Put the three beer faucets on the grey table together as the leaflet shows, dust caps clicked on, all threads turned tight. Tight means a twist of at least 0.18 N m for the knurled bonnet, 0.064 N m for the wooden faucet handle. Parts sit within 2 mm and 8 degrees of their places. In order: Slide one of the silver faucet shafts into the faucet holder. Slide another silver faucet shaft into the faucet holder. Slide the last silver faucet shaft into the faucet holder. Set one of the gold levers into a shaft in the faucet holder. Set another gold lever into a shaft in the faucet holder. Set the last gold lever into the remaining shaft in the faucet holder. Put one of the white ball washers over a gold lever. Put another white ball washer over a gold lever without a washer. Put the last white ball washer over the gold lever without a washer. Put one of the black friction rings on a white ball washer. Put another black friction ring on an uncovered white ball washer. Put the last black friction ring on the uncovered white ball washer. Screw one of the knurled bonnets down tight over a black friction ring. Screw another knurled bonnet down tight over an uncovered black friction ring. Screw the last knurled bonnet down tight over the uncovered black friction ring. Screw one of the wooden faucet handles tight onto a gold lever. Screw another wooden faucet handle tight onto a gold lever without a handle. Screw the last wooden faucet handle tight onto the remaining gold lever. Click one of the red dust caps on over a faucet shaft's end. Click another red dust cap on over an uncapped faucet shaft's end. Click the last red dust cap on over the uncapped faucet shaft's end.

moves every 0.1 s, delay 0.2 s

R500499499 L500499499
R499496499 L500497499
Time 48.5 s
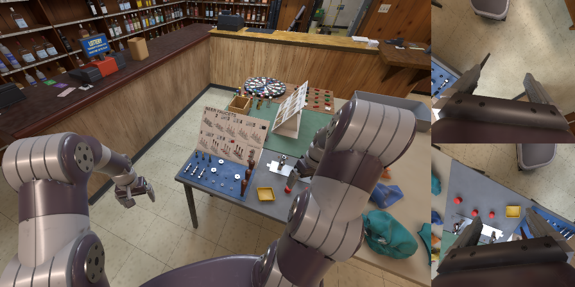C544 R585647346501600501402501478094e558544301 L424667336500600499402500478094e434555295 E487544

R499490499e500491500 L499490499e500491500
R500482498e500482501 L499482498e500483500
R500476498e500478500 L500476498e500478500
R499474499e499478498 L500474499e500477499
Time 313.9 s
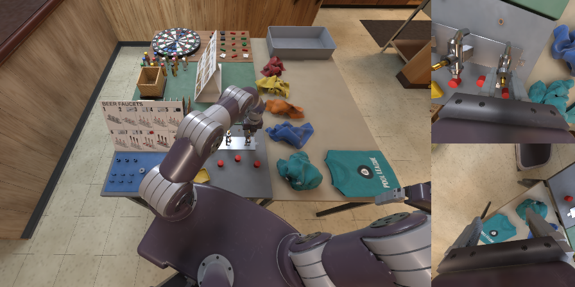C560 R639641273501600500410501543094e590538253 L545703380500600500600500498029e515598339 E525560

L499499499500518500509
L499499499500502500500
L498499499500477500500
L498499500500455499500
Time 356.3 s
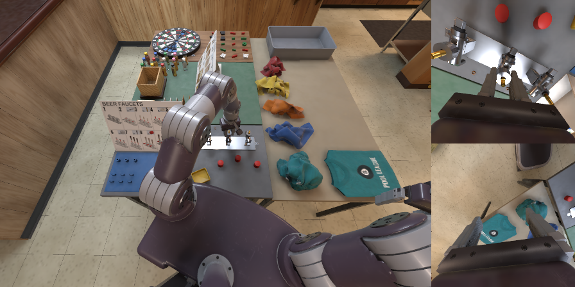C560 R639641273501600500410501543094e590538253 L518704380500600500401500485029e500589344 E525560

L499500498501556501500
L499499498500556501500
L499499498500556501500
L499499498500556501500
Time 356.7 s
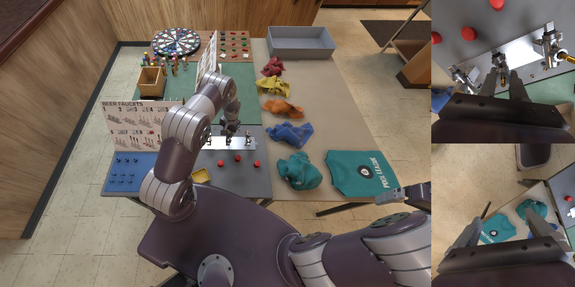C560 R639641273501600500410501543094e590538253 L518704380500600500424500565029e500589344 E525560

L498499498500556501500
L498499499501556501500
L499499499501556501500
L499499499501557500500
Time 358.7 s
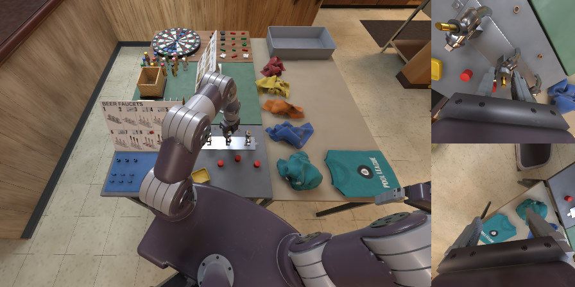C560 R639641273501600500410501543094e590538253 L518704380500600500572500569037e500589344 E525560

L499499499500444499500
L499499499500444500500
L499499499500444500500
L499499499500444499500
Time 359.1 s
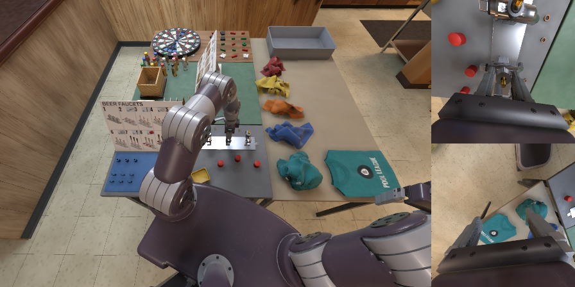C560 R639641273501600500410501543094e590538253 L518704380500600500495500600037e500589344 E525560

L499500500500444499500
L499500500500444499500
L499499499499444499500
L499499499499444499500
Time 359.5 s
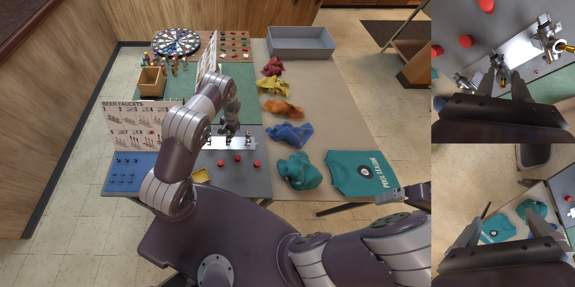C560 R639641273501600500410501543094e590538253 L518704380500600500421500561037e501589344 E525560

L499499499500444500500
L499499499500444500500
L499499500500444499500
L499499500500445499500
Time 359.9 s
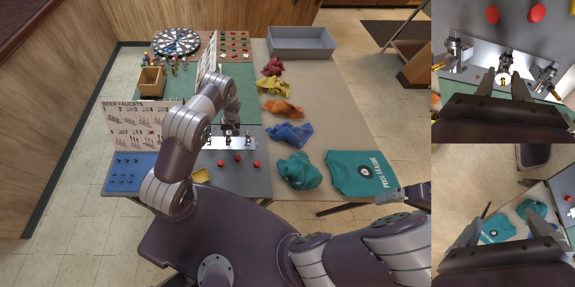C560 R639641273501600500410501543094e590538253 L518704380500600500402500481037e501589344 E525560

L499499499500445499500
L499499499500445499500
L499499499500444500500
L499499500500445500500
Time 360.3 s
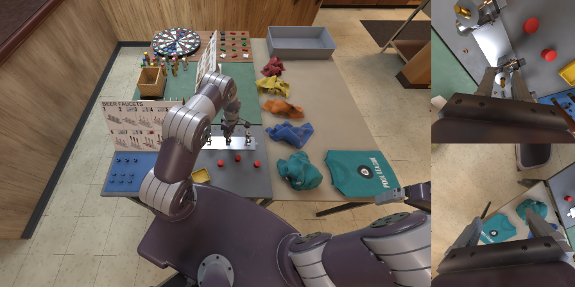C560 R639641273501600500410501543094e590538253 L518704380500600500449500414037e501589344 E525560

L499500500500444499500
L499500499500445499500
L499499499500455500500
L499499499500466500487
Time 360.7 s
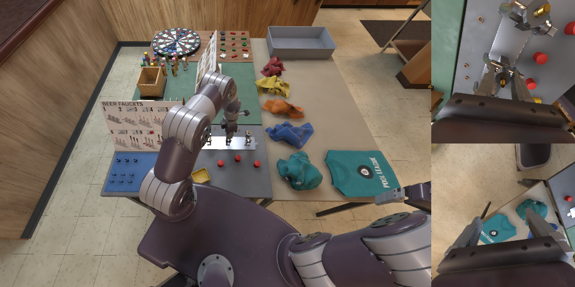C560 R639641273501600500410501543094e590538253 L518704380500600500533500405037e500589344 E525560

L499499499500482500500
L499499499500494500500
L499499499
hold
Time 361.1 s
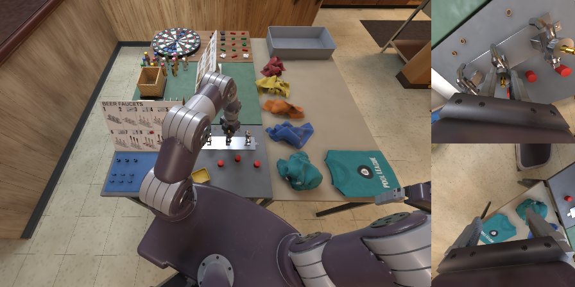C560 R639641273501600500410501543094e590538253 L518704380500600500575500434029e501589344 E525560

L499499499500501500494
hold
hold
hold
L499499499500523500500
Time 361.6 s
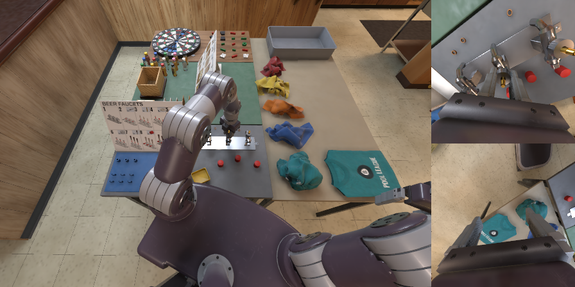C560 R639641273501600500410501543094e590538253 L518704380500600500575500434029e501589344 E525560

L499499499500547500500
L499499499500555500500
L499499499501556500500
L499499499501556500500
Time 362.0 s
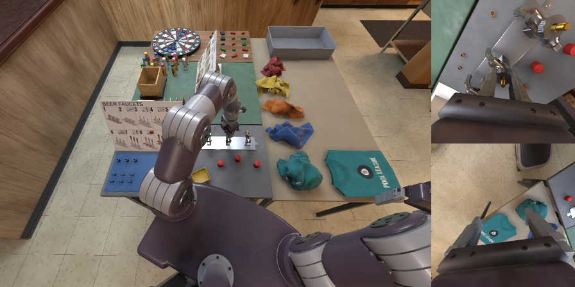C560 R639641273501600500410501543094e590538253 L518704380500600500539500408029e501589344 E525560

L499499499501556501500
L499499499501556501500
L499499499500555500500
L499499498500556500500
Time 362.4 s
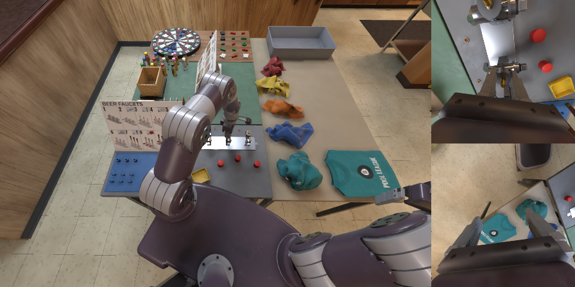C560 R639641273501600500410501543094e590538253 L517704380500600500456500410029e500589344 E525560

L499499498500556500500
L499499498500556501500
L499499498501555501500
L499499498500556501500
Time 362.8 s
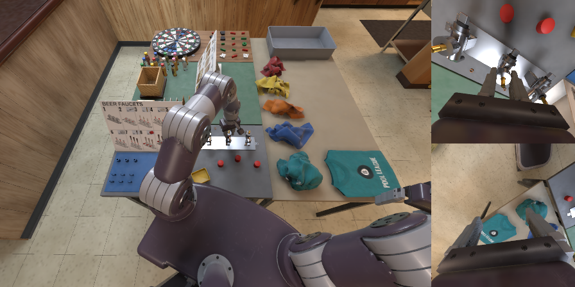C560 R639641273501600500410501543094e590538253 L518704380500600500403500475029e500589344 E525560

L499499498500555501500
L499499498500555501500
L499499498500556501500
L499499498500555501500
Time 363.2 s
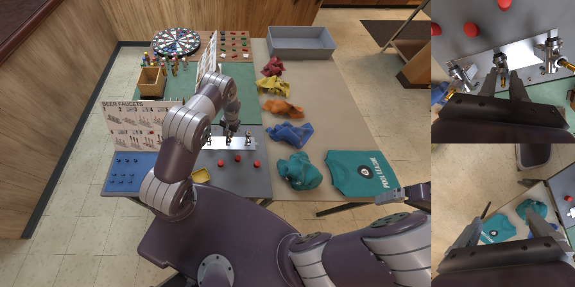C560 R639641273501600500410501543094e590538253 L518704380500600500424500565029e501589344 E525560

L499499499500556501500
L499499499501557501500
L499499499501556500500
L499499499501555500500
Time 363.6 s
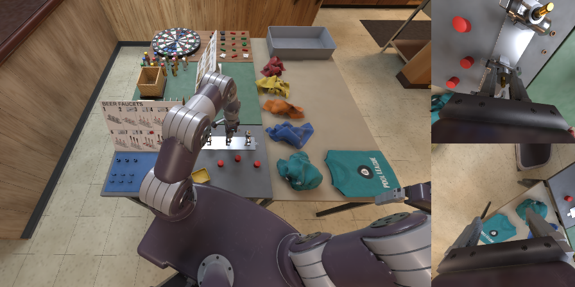C560 R639641273501600500410501543094e590538253 L518704380500600499489501599029e501589344 E525560

L499499499501555501500
L499499499501556501500
Re500500501 L499499499501556500500e499503497
L499499499500556500500
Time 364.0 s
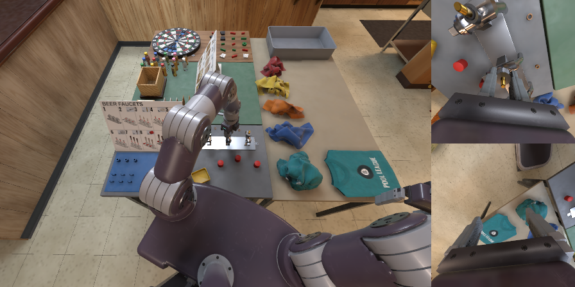C560 R639641273501600500410501543094e590538253 L518704380500600500575500567029e501589344 E525560

L499499499500555500500
L499499499500545500500
L499499499500533500510
L499499499500518500508
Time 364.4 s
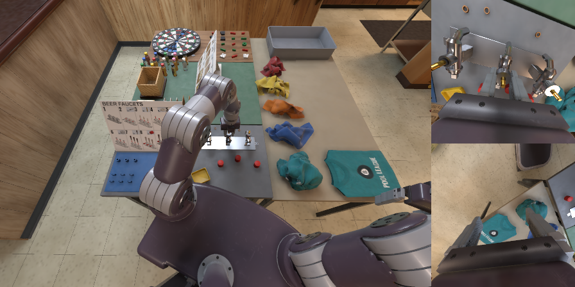C560 R639641273501600500410501543094e590538253 L518704380500600500600500501029e500590344 E525560

L499499499501502500500
L499500499500477500500
L499500500500455500500
L499499500500446499500
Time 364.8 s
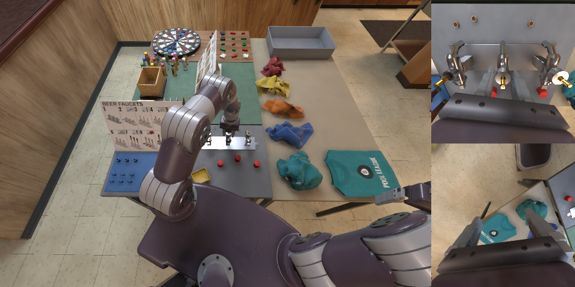C560 R639641273501600500410501543094e590538253 L518704380500600500599500485037e500590344 E525560

L499499499500444499500
L499499499500444500500
L499499499500444500500
L499499500500443499500
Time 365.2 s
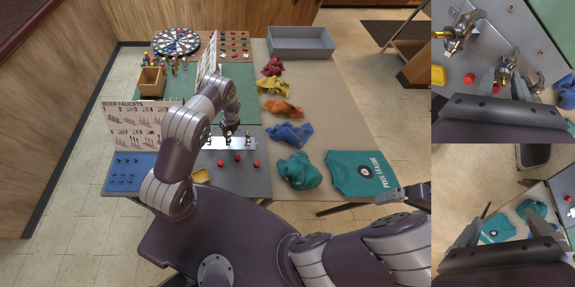C560 R639641273501600500410501543094e590538253 L518704380500600500579500561037e500590344 E525560

L499499500500444499500
L499499499499444499500
L499499499499444499500
L499500499500444500500
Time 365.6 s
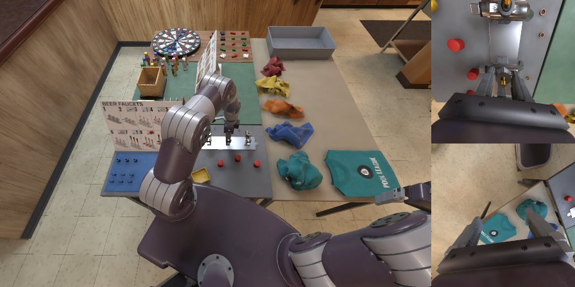C560 R639641273501600500410501543094e590538253 L518704380500600500506500600037e500590344 E525560

L499500499500444500500
L499499499500443499500
L499499500500444499500
L499499500499444499500
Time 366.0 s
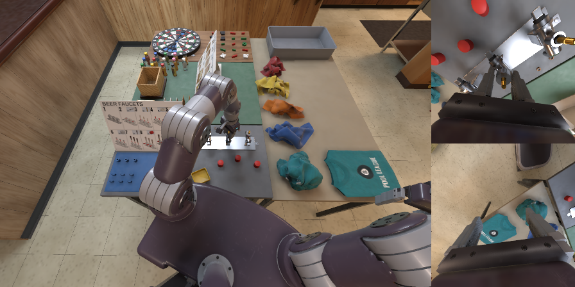C560 R639641273501600500410501543094e590538253 L518704380500600500428500570037e500590344 E525560

L499499499499444499500
L499499499500445500500
L499499499500445500500
L499499499500444499500
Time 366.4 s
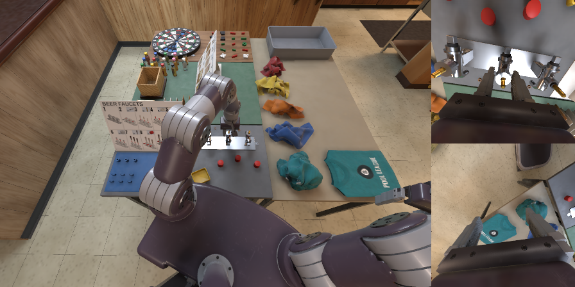C560 R639641273501600500410501543094e590538253 L518704380500600500400500492037e500590344 E525560

L499499500500444499500
L499499500500444499500
L499500499500445499500
L499499499500444500500
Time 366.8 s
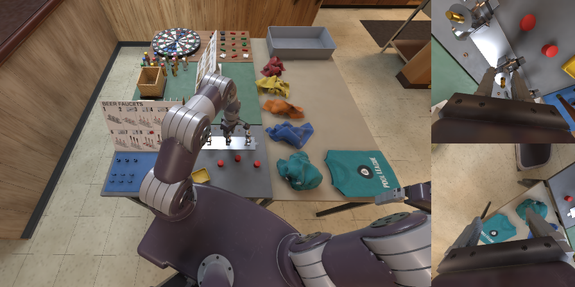C560 R639641273501600500410501543094e590538253 L518704380500600500441500419037e500590344 E525560

L499499499500444500500
L499499500500444499500
L499499500500446499500
L499499499500455500500
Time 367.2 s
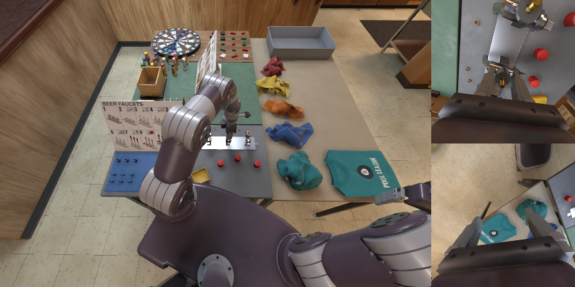C560 R639641273501600500410501543094e590538253 L518704380500600500522500402037e500590344 E525560

L499499499500466500486
L499499499500481500500
hold
hold
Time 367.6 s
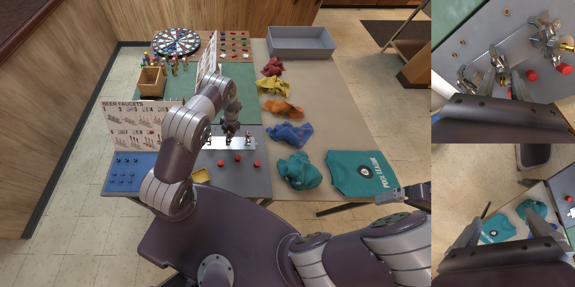C560 R639641273501600500410501543094e590538253 L518704380500600500574500433029e500590344 E525560

hold
L499499499500500500493
L499499499500500500504
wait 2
L499500499500522500500
L499500499500544500500
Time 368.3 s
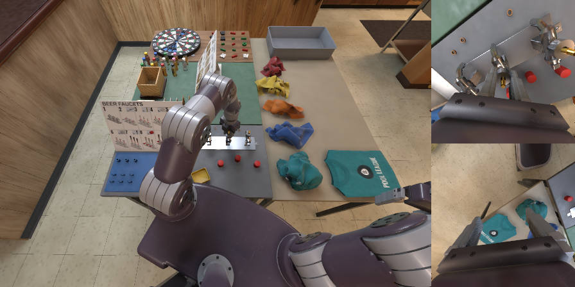C560 R639641273501600500410501543094e590538253 L518704380500600500575500434029e500590344 E525560

L499500499500551500500
L499500499501551500500
L499500499501551500500
L499500499500551501500
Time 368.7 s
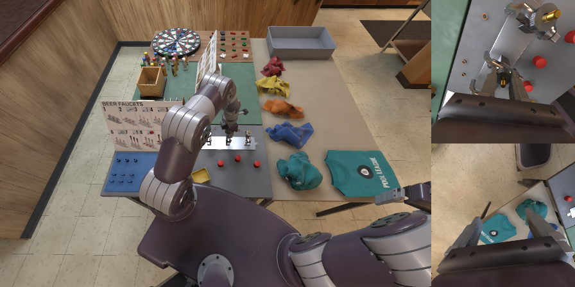C560 R639641273501600500410501543094e590538253 L518704380500600500523500403029e500590344 E525560

L499500499500551501500
L499500499501551500500
L499500499500550500500
L499500498500551500500
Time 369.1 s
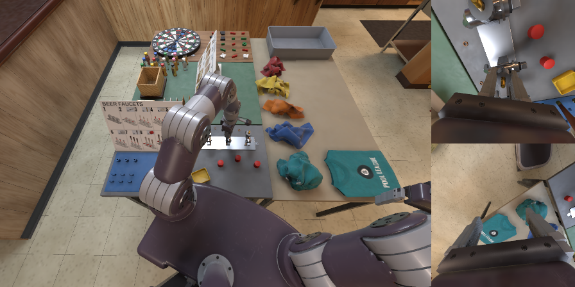C560 R639641273501600500410501543094e590538253 L517704380500600500448500415029e500590344 E525560

L499499498500551500500
L499500498501551501500
L499500498501551501500
L499500498500551500500
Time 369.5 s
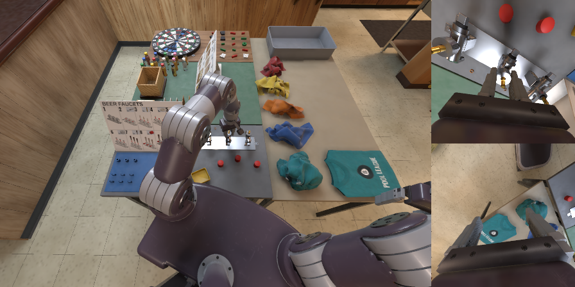C560 R639641273501600500410501543094e590538253 L518704380500600500403500476029e500590344 E525560

L499499499499552500500
L499499499500551501500
L499500499500550501500
L499500499500549501500
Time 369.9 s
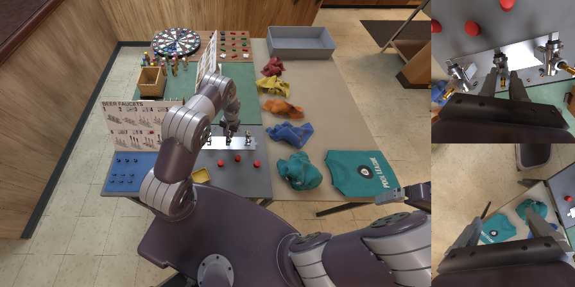C560 R639641273501600500410501543094e590538253 L518705380500600500414500551029e500590344 E525560

L499499499501540501500
L499499499501530501500
L499499499501525500500
L499499499501524500500
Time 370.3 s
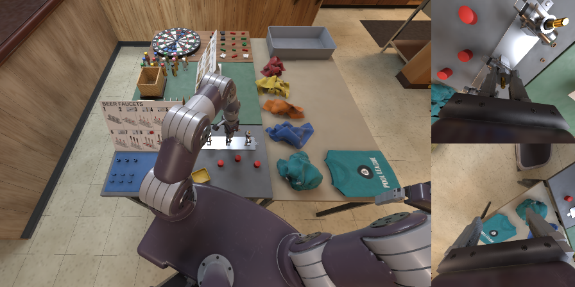C560 R639641273501600500410501543094e590538253 L518705380500600500463500593029e500590344 E525560

L499499499501524501500
L500499499501524501500
L500499499501524500500
L500499499500524500500
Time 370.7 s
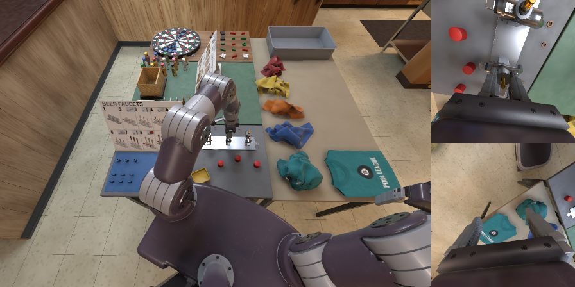C560 R639641273501600500410501543094e590538253 L517705380500600500500500600029e500590344 E525560

L500499499500523500500
L499499499501524500500
L499499499501524500500
L499499498501523500500
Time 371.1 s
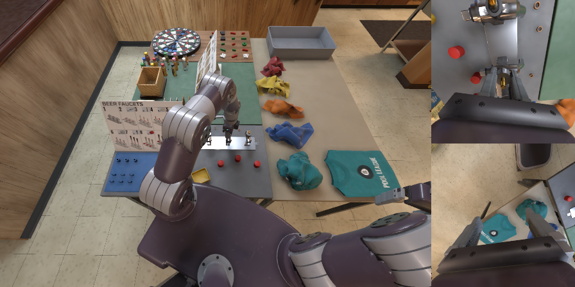C560 R639641273501600500410501543094e590538253 L518705380500600500535500594029e501590344 E525560

L500499498500518500500
L499499499500495500500
hold
hold
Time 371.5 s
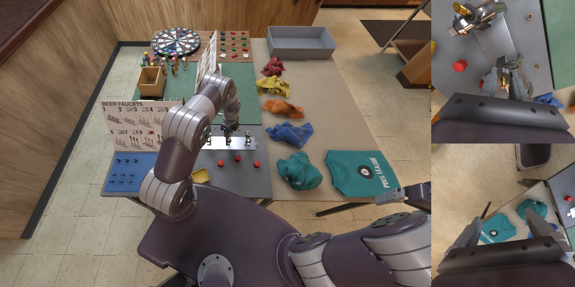C560 R639641273501600500410501543094e590538253 L518705380500600500558500582029e500590344 E525560

hold
hold
L499499499500509500500
L499499499500519500500
L499499499500523500500
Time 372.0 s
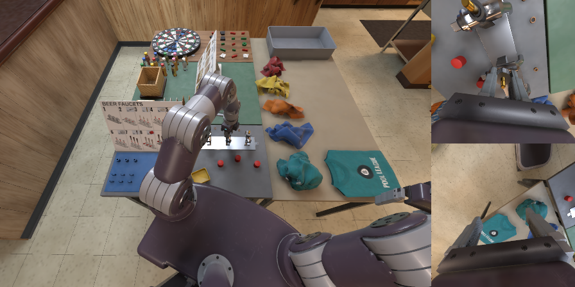C560 R639641273501600500410501543094e590538253 L517705380500600500551500586029e500590344 E525560

L499499499500524500500
L499499499501524500500
L499499499501523500500
L498499499500514500500
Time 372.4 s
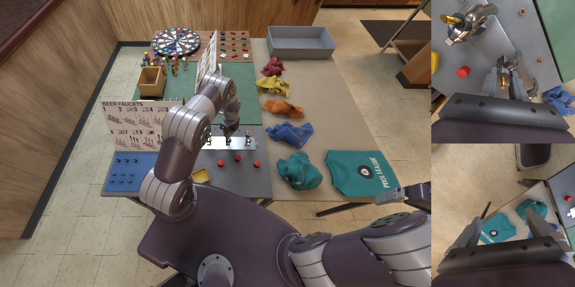C560 R639641273501600500410501543094e590538253 L518705380500600499575500567029e500590344 E525560

hold
hold
L498499499500500500516
hold
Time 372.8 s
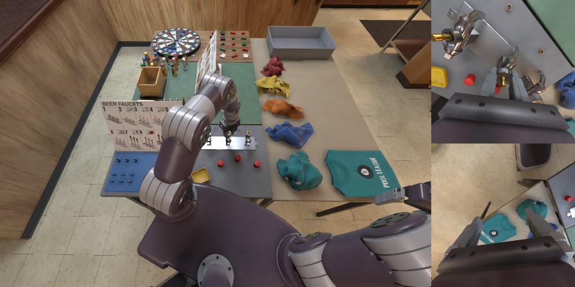C560 R639641273501600500410501543094e590538253 L517705380500600500587500549029e500590344 E525560

hold
hold
hold
L500499500
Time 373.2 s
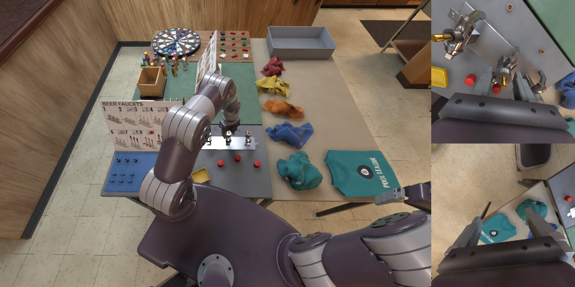C560 R639641273501600500410501543094e590538253 L517705380500600500587500549045e500590344 E525560

hold
hold
hold
L499488499500495499500
L497476499500489499505
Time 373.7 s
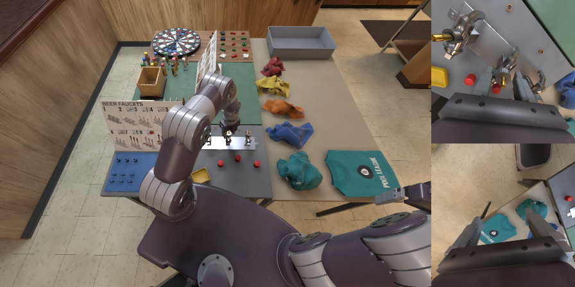C560 R639641273501600500410501543094e590538253 L517705380500600500587500549045e500590344 E525560

L492470495500484500500
L484470490500479500500
L468480481500476500500
L454492473499474500500
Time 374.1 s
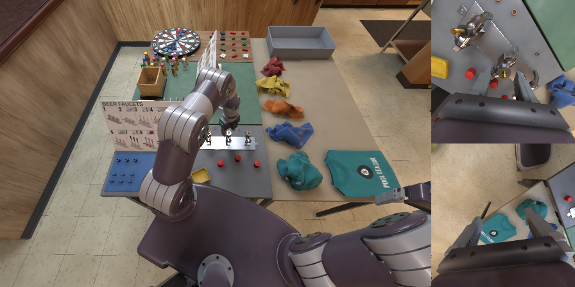C560 R639641273501600500410501543094e590538253 L516696379501600500579500562050e499582342 E525560

L447498470499473500500
L446499469499472500500
L447498468499472500500
L447498468499473501500
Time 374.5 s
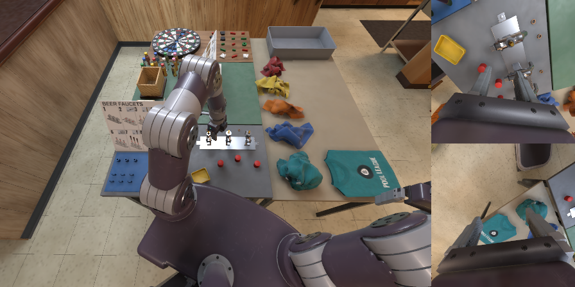C560 R639641273501600500410501543094e590538254 L499691370501600501550499587050e488572338 E525560

L447499468499473501500
L447499468499473500500
L447499468499473500500
L446500468499473501500
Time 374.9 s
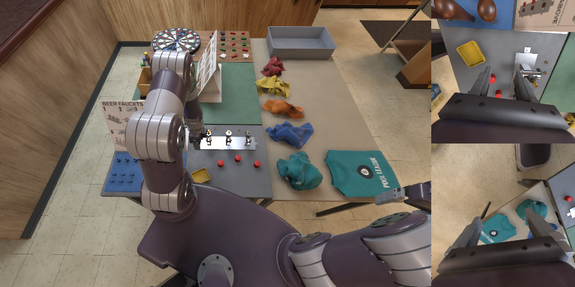C560 R639641273501600500410501543094e590538254 L476690356501600500509499600050e474566335 E525560

L446502468499473501500
L446504467500472501500
L446507466500470501500
L449512467499468501500
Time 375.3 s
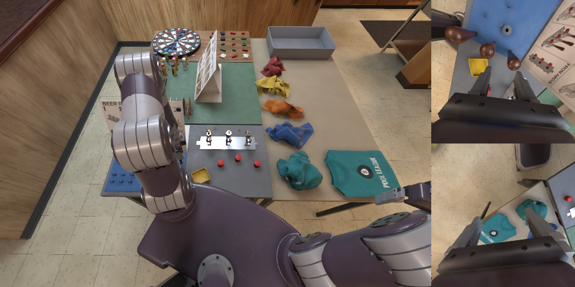C560 R639641273501600500410501543094e591538254 L454690343502600500469500595050e457565329 E525560

L463524475499467501500
L478533485499468501500
L491530494501479499500
L499524500505490498500
